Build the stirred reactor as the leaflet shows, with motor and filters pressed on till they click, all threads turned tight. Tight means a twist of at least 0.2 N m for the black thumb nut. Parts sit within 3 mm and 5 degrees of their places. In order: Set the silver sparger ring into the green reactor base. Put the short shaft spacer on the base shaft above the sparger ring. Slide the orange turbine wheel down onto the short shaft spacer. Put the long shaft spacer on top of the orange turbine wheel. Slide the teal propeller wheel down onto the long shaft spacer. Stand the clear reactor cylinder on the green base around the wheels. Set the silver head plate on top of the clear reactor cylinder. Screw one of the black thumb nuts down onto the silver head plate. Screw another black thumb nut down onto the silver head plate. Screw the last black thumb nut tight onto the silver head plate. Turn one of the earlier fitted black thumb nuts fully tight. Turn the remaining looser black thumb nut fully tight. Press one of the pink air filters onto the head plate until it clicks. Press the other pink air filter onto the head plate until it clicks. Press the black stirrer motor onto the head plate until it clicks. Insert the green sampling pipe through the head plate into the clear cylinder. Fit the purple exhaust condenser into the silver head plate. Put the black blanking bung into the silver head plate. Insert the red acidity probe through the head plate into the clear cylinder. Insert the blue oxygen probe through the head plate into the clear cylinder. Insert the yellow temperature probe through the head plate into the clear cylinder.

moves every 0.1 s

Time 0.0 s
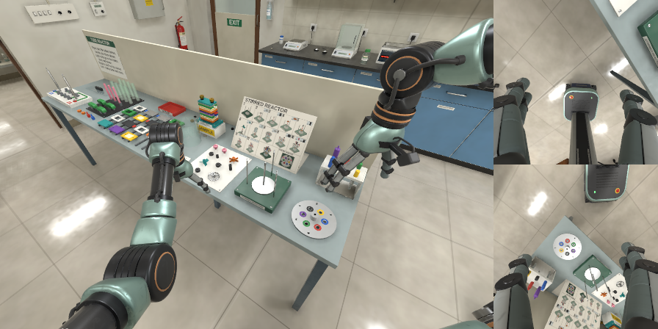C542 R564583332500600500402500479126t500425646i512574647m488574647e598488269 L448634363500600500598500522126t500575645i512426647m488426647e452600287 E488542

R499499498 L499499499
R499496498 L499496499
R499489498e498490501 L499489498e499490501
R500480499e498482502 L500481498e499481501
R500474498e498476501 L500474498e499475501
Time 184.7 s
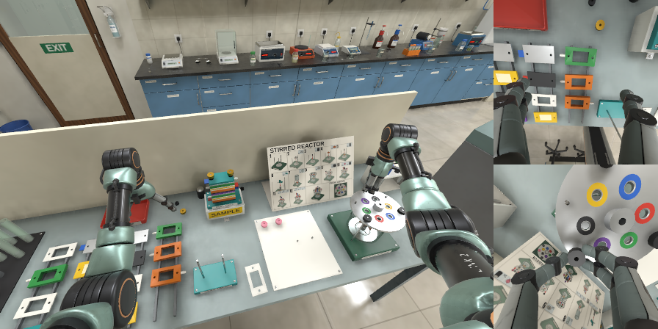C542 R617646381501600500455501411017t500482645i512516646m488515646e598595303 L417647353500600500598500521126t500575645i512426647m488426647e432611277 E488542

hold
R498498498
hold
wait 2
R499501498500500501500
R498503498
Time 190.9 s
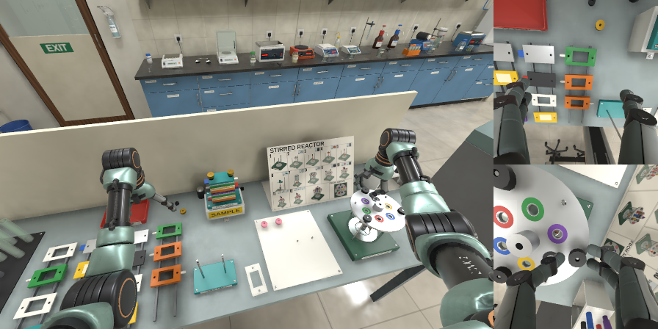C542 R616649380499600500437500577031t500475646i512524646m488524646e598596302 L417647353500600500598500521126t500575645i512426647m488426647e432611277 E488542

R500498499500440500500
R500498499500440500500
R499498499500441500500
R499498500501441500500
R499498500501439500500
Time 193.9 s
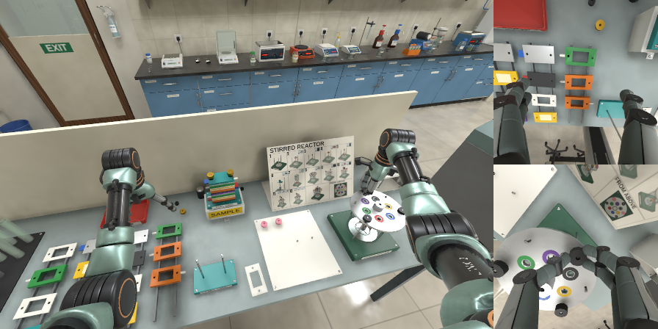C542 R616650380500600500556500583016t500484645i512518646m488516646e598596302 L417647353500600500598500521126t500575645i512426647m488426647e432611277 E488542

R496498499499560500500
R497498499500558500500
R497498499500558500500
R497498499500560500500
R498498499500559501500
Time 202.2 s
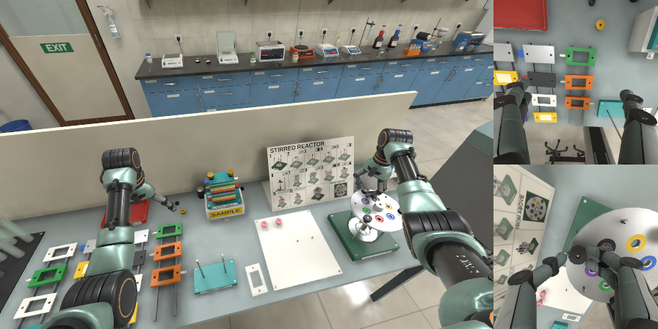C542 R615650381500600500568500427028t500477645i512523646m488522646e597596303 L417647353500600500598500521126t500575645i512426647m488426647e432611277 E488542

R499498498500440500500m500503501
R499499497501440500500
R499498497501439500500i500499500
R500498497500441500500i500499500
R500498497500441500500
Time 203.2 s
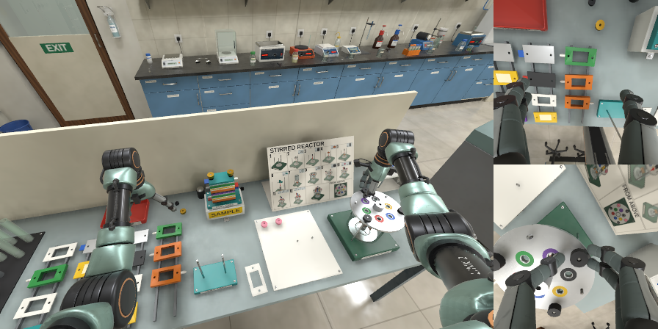C542 R616650380499600500525500597031t500475645i512524646m488524647e598596302 L417647353500600500598500521126t500575645i512426647m488426647e432611277 E488542

R500499498501441500500
R500498499501440500500
R501498499500440500500
R501498499500440500500
R500499499500441500500
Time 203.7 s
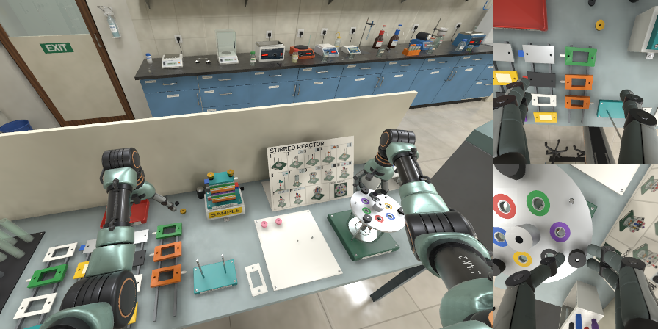C542 R616650380499600500428500569031t500475645i512524646m488524647e598596302 L417647353500600500598500521126t500575645i512426647m488426647e432611277 E488542

R500499499501441500500
R499498500501440500500
R499498499500440500500
R499498500500440500500
R499499500500440500500
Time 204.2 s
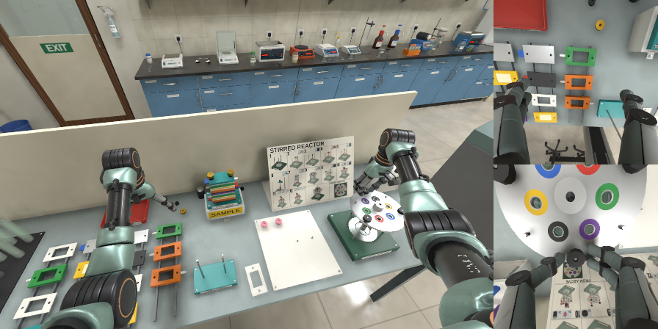C542 R616650381499600500404499471031t500475645i512524646m488524647e597595303 L417647353500600500598500521126t500575645i512426647m488426647e432611277 E488542

R498498500501439500500t500504500i500496500m500495500
R498498499501439500500
R498498498501448500500i500496500m500495500
R499498498500470500500t500504500i500496500m500495500
Rt500499500i500496500m500496500
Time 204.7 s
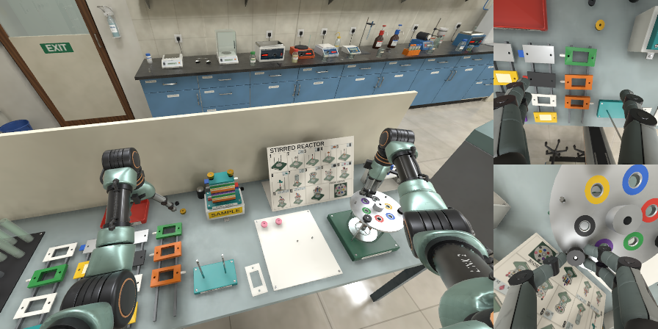C542 R616650381499600500455499411022t500479645i512519646m488518647e597595303 L417647353500600500598500521126t500575645i512426647m488426647e432611277 E488542

Rt500499500i500499500m500499500
Rt500504499i500499499m500498499
R499499498501509499500t500510497i500495498m500494497
R500499498500530499500t500512496i500493498m500492497
R500499497500548500500t500511496
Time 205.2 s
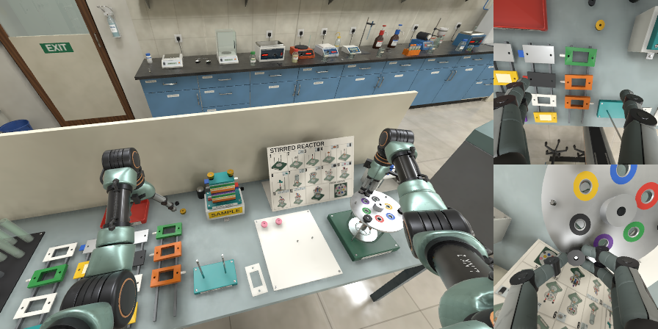C542 R616650381500600500433499426017t500481645i512516645m488515645e597595303 L417647353500600500598500521126t500575645i512426647m488426647e432611277 E488542

R500498497500557500500t500512496i500493498m500492498
R500498496500559500500t500513495i500492497
R499498496500559500500t500514495m500492497
R499498496500558500500i500491497m500491497
R499498495500559500500
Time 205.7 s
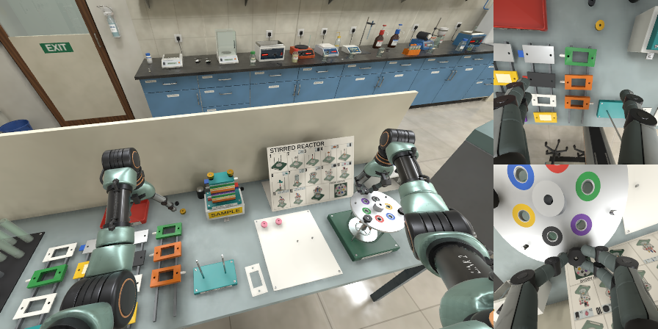C542 R616650380500600500402499520016t500482645i512515645m488514646e597596302 L417647353500600500598500521126t500575645i512426647m488426647e432611277 E488542

R498498495499559500500
R497498495499559500500
R497499495499559500500
R496499495500558500500
R496498495500559500500
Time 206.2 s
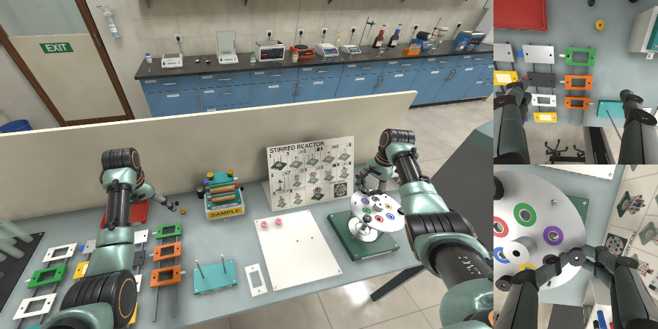C542 R616650380500600500469500595016t500482645i512516646m488515646e597596302 L417647353500600500598500521126t500575645i512426647m488426647e432611277 E488542

R496499496500559501500
R495499496499558501500m500489496
R495499497499559500500
R495499497499558500500
R495499498500557500500
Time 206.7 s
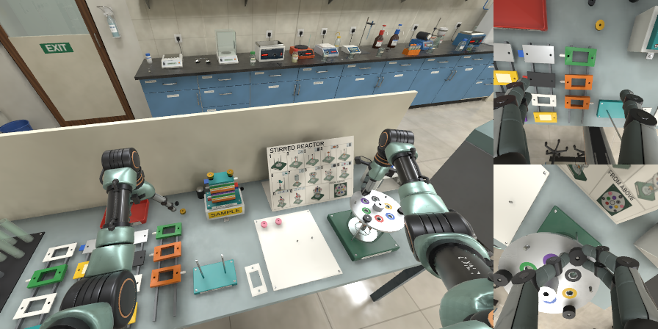C542 R616650380500600500566500576016t500483644i512517646m488516646e597596302 L417647353500600500598500521126t500575645i512426647m488426647e432611277 E488542

R496499498500559501500
R496499499500560501500
R496499499500560500500
R496499499500558500500
R497499499500559501500
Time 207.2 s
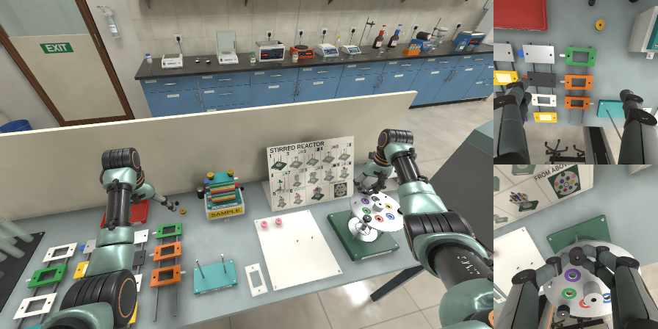C542 R615650380500600500598500480016t500483644i512517646m488516646e597596302 L417647353500600500598500521126t500575645i512426647m488426647e432611277 E488542

R497499499500559501500t500511496i500488496m500488496
R498499499499558500500
R498499499499559500500
R498499499500558500500t500507497i500493498m500493498
R498499499500558500500t500502500i500499500m500499500
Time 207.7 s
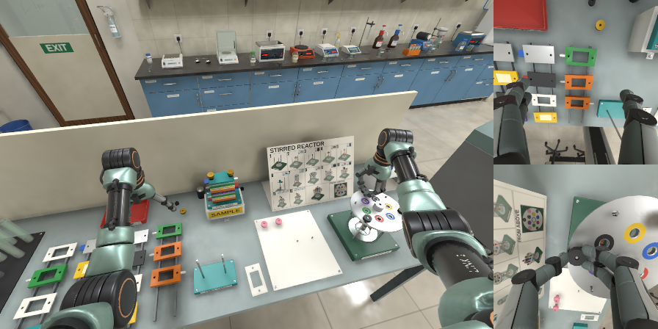C542 R616650381500600500533500406016t500482645i512517646m488515646e596595303 L417647353500600500598500521126t500575645i512426647m488426647e432611277 E488542

R498499498500540500500t500499500i500502500m500502500
R498499498500499500500t500498500i500503500m500503500
R497499498501460500500t500497499i500504500m500504500
R497499498501443501500t500496499i500505500m500507500
R499498498501440500500t500496500i500505500
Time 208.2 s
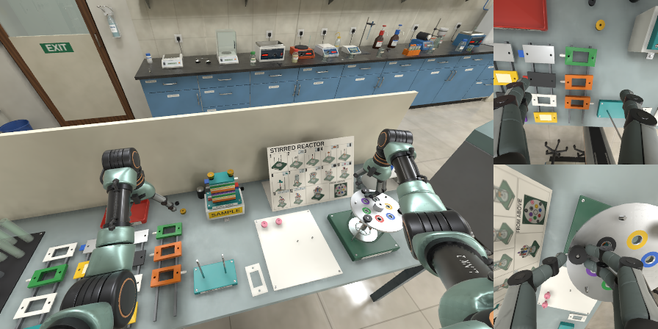C542 R615650381499600500563500422027t500478645i512523646m488521646e597596303 L417647353500600500598500521126t500575645i512426647m488426647e432611277 E488542

R499498498500440500500i500505500
R499498497500441500500i500503500m500502500
R498498497500440500500i500500501
R499498497501441500500i500498500
R500499497501440500500t500499500i500498500
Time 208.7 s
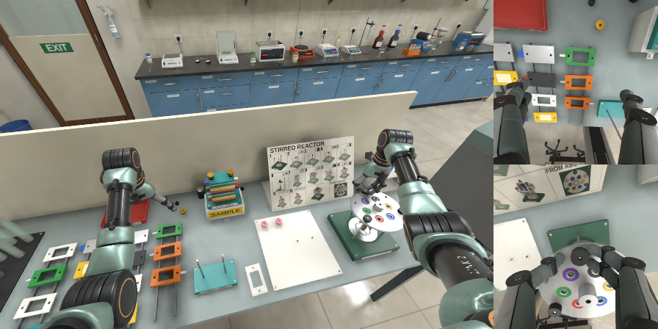C542 R615650380499600500598501518031t500476645i512525647m488523646e597596302 L417647353500600500598500521126t500575645i512426647m488426647e432611277 E488542

R500499497500440500500
R500498497500441500500
R500498498500441500500
R500498498501441500500
R500499498501439500500
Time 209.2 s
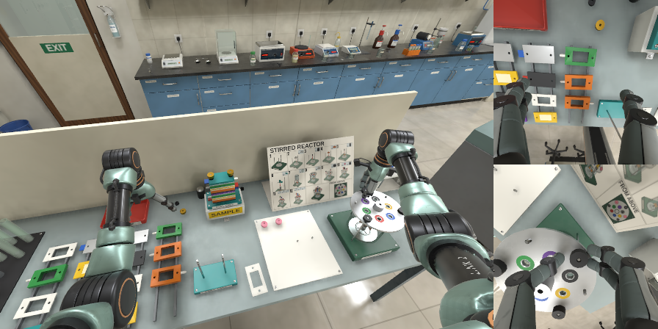C542 R615650380499600500533500595032t500475645i512524647m488523646e598596302 L417647353500600500598500521126t500575645i512426647m488426647e432611277 E488542

R501499498500440500500
R501498498500440500500
R500498499500441500500
R500499499501440500500
R499498499501439500500
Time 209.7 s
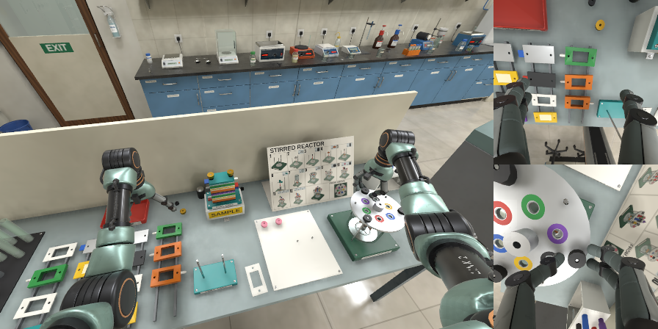C542 R616651380499600500433499574032t500475645i512524647m488523646e598596302 L417647353500600500598500521126t500575645i512426647m488426647e432611277 E488542

R500498499500440500500
R500498499500439500500
R499499500501440500500
R499499500501440500500
R499498499500440500500
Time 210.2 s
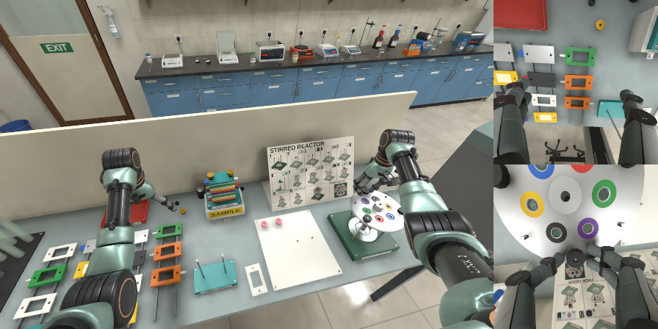C542 R616651381499600500403499477032t500475645i512524647m488523646e597596303 L417647353500600500598500521126t500575645i512426647m488426647e432611277 E488542

R499498499500441500500t500504500i500495500m500496500
R498498500501440500500
R498498500501444500500t500504500i500495500m500496500
R498498499501463500500t500504500i500495500m500496500
R499499498500486500500t500504500i500496500m500496500
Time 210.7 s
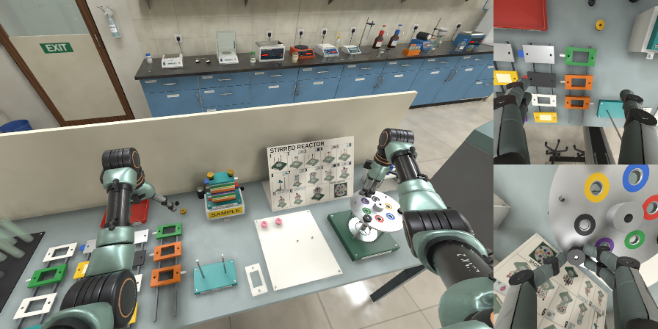C542 R616650381499600500453499412022t500479645i512518647m488519646e597595303 L417647353500600500598500521126t500575645i512426647m488426647e432611277 E488542

Rt500501500i500499500m500500501
Rt500506498i500496498m500497499
R499499498500504500500t500513494i500490496m500491496
R499499497500522500500t500526487i500480491m500481491
R499498497500543499500t500537477i500471485m500472486
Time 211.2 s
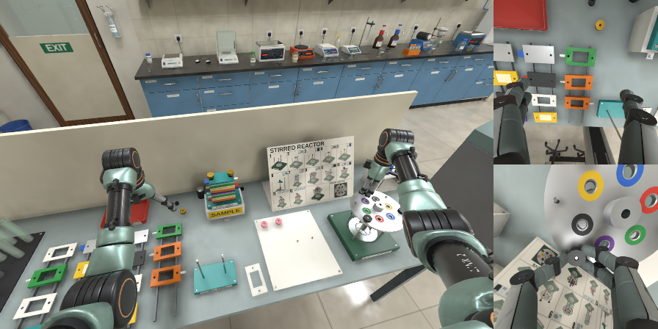C542 R616651381499600500437499422015t500482644i512515645m488514645e597595303 L417647353500600500598500521126t500575645i512426647m488426647e432611277 E488542

R500497496500555499500t500538475i500470484
R499497496500557500500t500538475i500470484m500474486
R499497496500557500500m500474487
R498497495500558500500t500537476
R498497495500557500500
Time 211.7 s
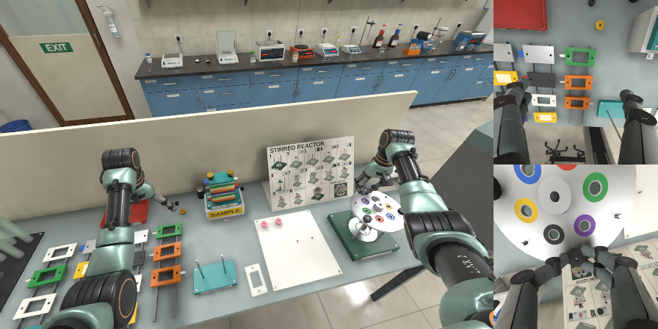C542 R616651380500600500401500512014t500483644i512515645m488513644e597596302 L417647352500600500598500521126t500575645i512426647m488426647e432611277 E488542

R498497495500558500500
R497497495499557500500
R497497495499557500500
R496497495500557500500
R496497495500558500500
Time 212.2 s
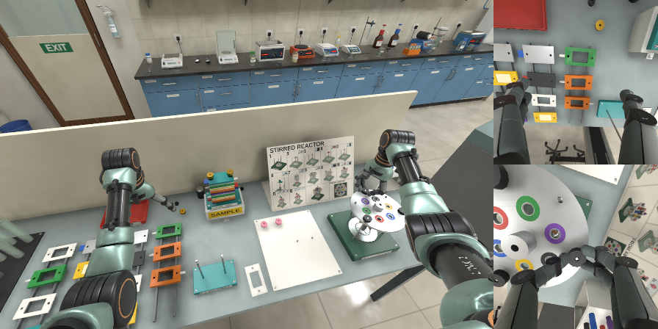C542 R616651380500600500458499591014t500484643i512515645m488514645e597596301 L417647352500600500598500521126t500575645i512426647m488426647e432611276 E488542

R495497495500558500500
R495497496499557500500
R495497497499557500500i500469484m500472486
R495497497499558501500
R495497497500558501500
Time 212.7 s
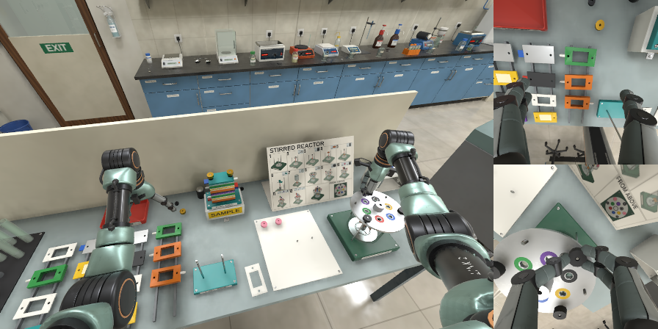C542 R616651380500600500554500584014t500484643i512516646m488514645e597596302 L417647353500600500598500521126t500575645i512426647m488426647e432611277 E488542

R495497498500558500500
R495497498499559500500
R496497499499558501500
R496497499500557501500
R496497499500556500500
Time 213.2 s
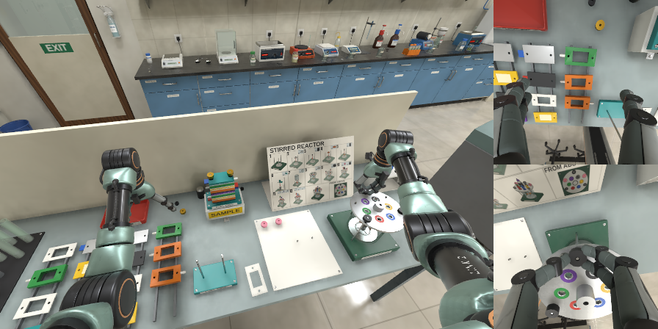C542 R615651380500600500600500499013t500484643i512516646m488514645e597596302 L417647353500600500598500521126t500575645i512426647m488426647e432611277 E488542

R497497499500547500500
R497497499500538501500t500535477i500468482m500472485
R497497498500532501500
R497497498500530501500
R497497498500529500500
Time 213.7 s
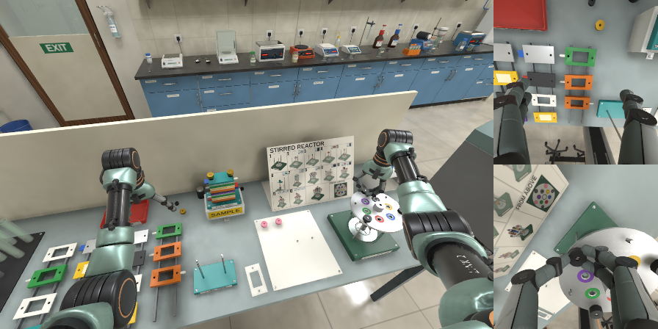C542 R615651380500600500580500440013t500484643i512516646m488514645e596596303 L417647353500600500598500521126t500575645i512426647m488426647e432611277 E488542

R498497498500530500500
R498496498500530501500
R498496498500530501500
R498497498501530500500
R498496498501530500500
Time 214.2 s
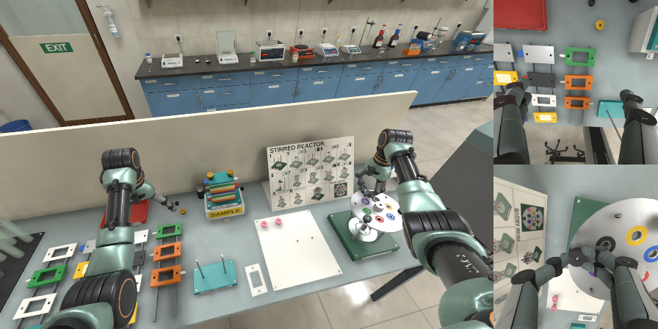C542 R616651381500600500539500408013t500484643i512515645m488514645e596596303 L417647353500600500598500521126t500575645i512426647m488426647e432611277 E488542

R498496498500530500500
R498497498500528500500
R498496498500519500500
hold
hold
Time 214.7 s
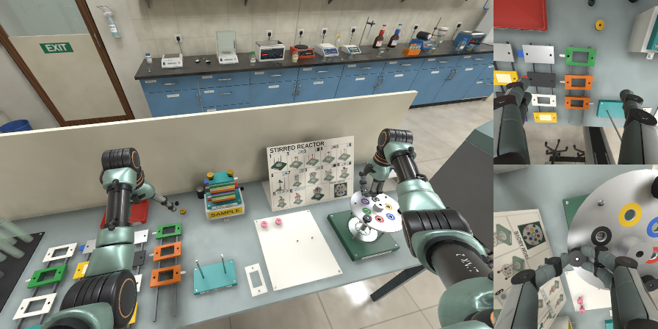C542 R616651381500600499510499400013t500484643i512515645m488514645e596595303 L417647353500600500598500521126t500575645i512426647m488426647e432611277 E488542

hold
R498498498500500500500
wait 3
Rt500523488i500480491m500482492
Rt500504499i500496499m500497499
Rt500499500i500501500m500501500
Rt500498500i500502500m500502500
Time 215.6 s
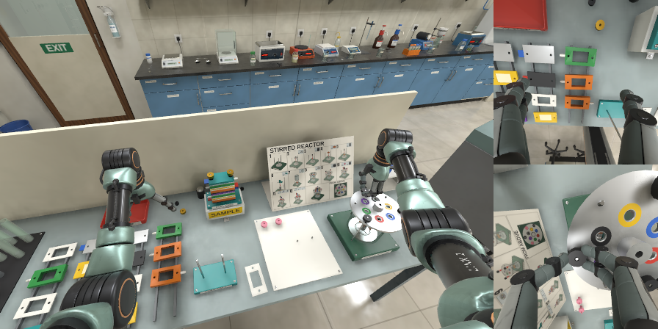C542 R616651381500600499510499401016t500482644i512516646m488516645e596595304 L417647353500600500598500521126t500575645i512426647m488426647e432611277 E488542

R498498498t500497500i500504500m500503500
Rm500503500
Ri500502500
Ri500502500
Rt500501500
hold
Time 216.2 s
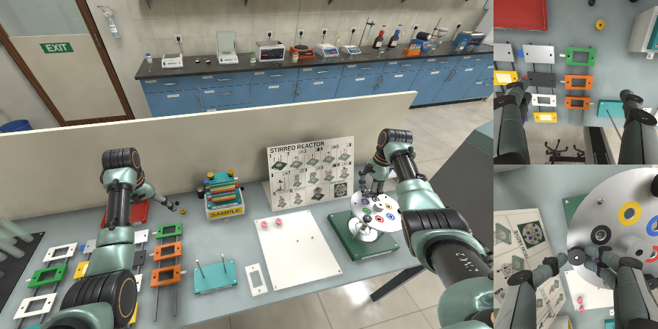C542 R616651381500600499510499400023t500479644i512521646m488519645e596595304 L417647353500600500598500521126t500575645i512426647m488426647e432611277 E488542

R500498498501493500500t500499500i500501500m500502500
R499497498501473500500t500497501i500502501m500503501
R497497498501455500500t500496501m500504501
R497498498501445500500
R497498498500444500500i500501500
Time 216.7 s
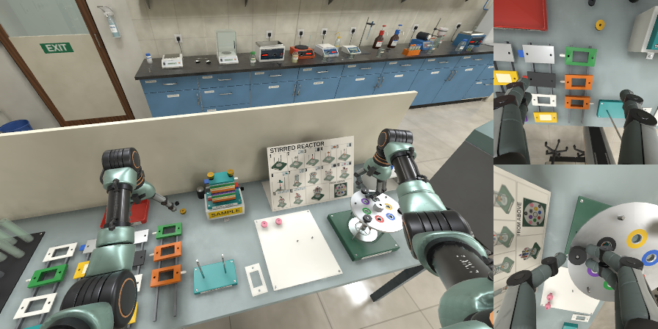C542 R615650381500600500560500420029t500477645i512523647m488522646e597596303 L417647353500600501598500521126t500575645i512426647m488426647e432611277 E488542

R498498497500445500500t500499500i500501500
R498498497500445500500t500499500m500501500
R499499497500444500500
R500499497500446500500
R499499497500444500500
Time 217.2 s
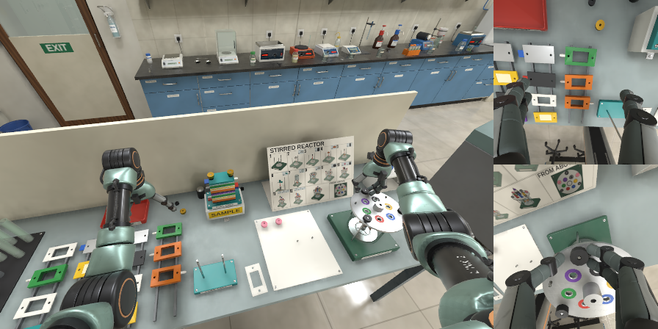C542 R615651380500600500600500505031t500475645i512524647m488524646e597596303 L417647353500600500598500521126t500575645i512426647m488426647e432611277 E488542

R499498497501452500500
R499498498500473500500
R500498498500491500500
hold
Rt500506500i500493500m500494500
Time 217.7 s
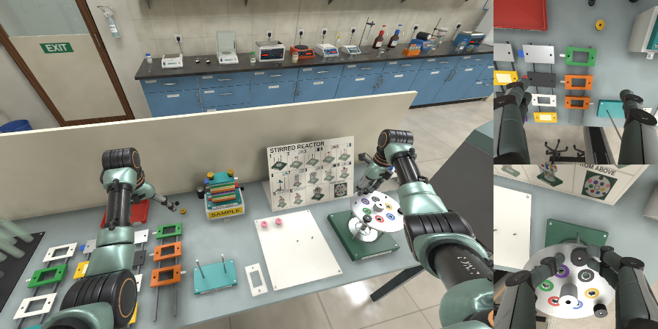C542 R615650380500600500588500547031t500475645i512524647m488524646e597596302 L417647353500600500598500521126t500575645i512426647m488426647e432611277 E488542

Rt500511500i500488500m500489500
Rt500507500i500494500m500494500
Rt500510496i500491496m500492497
Rt500523487i500480490m500481491
Rt500535476i500469483m500470484
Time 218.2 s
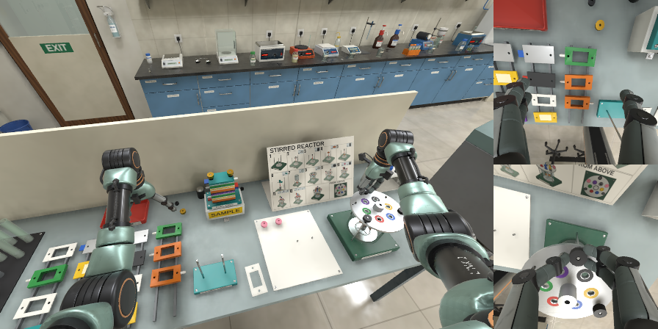C542 R615650380500600500588500547017t500484644i512519646m488518646e597596302 L417647353500600500598500521126t500575645i512426647m488426647e432611277 E488542

Rt500533477
Rt500535476i500466483m500468484
Rt500535477
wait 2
R498497499500512501500
R498497499500524501500
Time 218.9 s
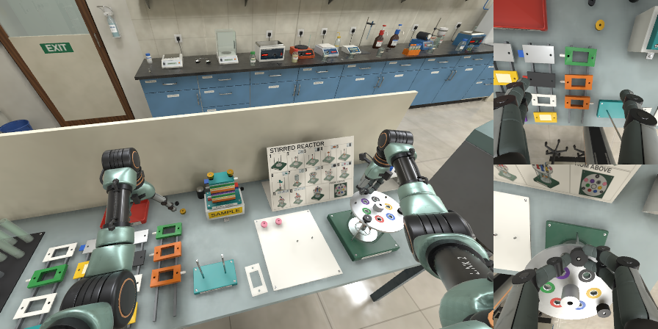C542 R615651380499600500593500537015t500485643i512517646m488518646e597597302 L417647353500600500598500521126t500575645i512426647m488426647e432611277 E488542

R498497499500530500500
R498497498500530500500m500467483
R498497497500531500500
R498497497500531500500i500470484m500466483
R498497496499532500500
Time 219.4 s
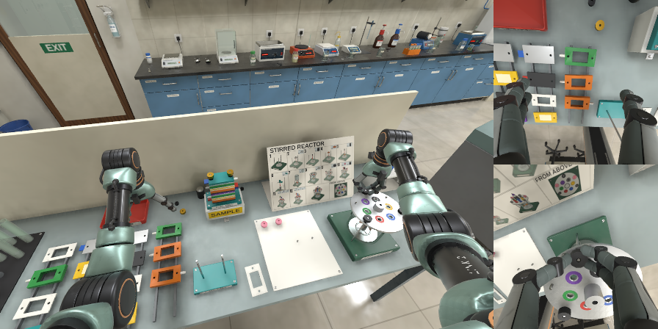C542 R615651381500600500599500485013t500486643i512515646m488518646e597596302 L417647352500600500598500521126t500575645i512426647m488426647e432611276 E488542

R498497496499531501500
R498497496500523501500
R498497497500496500500
R498497496500488499500
hold
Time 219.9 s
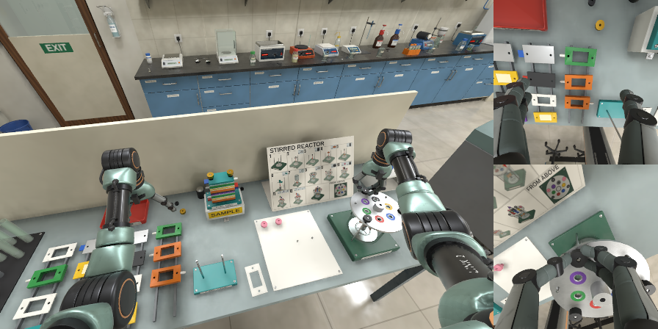C542 R615651381500600500597500474013t500486643i512515646m488518646e596596303 L417647352500600500598500521126t500575645i512426647m488426647e432611277 E488542

hold
hold
R498497497500512501500
R498497497500521501500
R498497497500517500500
R498497496500508500500
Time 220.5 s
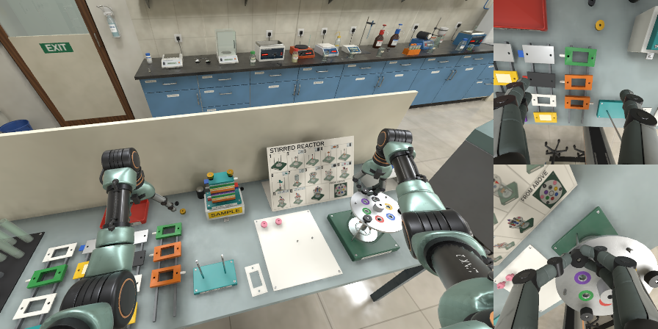C542 R615651381500600500590500457013t500486643i512514646m488519646e596596303 L417647352500600500598500521126t500575645i512426647m488426647e432611277 E488542

R498497496t500534478i500472485m500465481
hold
hold
R498497497500500500500
hold
hold
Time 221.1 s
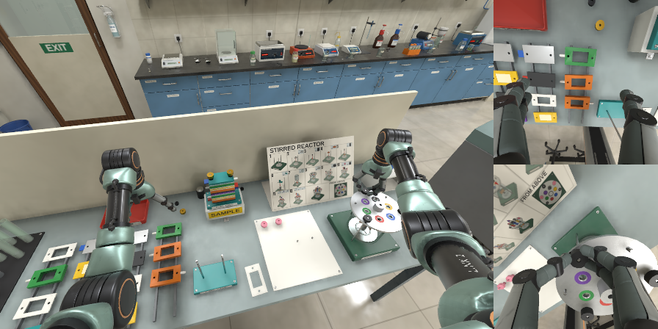C542 R615651381501600500590500457013t500486643i512514646m488519646e596596303 L417647353500600500598500521126t500575645i512426647m488426647e432611277 E488542

hold
Rt500522489i500482493m500477491
Rt500504499i500497499m500496499
Rt500499500i500501500m500501500
Rt500498500i500502500m500502500
Rt500497499i500503499m500502499
Rt500495500i500506499m500503499
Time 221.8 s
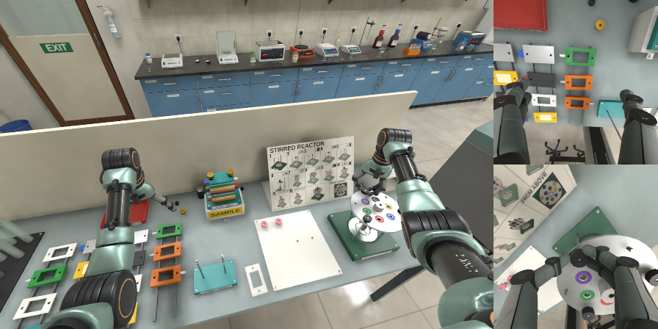C542 R615650381500600500590500456020t500483643i512518646m488523646e596596303 L417647353500600500598500521126t500575645i512426647m488426647e432611277 E488542

Rt500494501i500507500
Rt500494502i500507500m500502500
R500499498i500505501m500500501
Rt500497501
Ri500499500
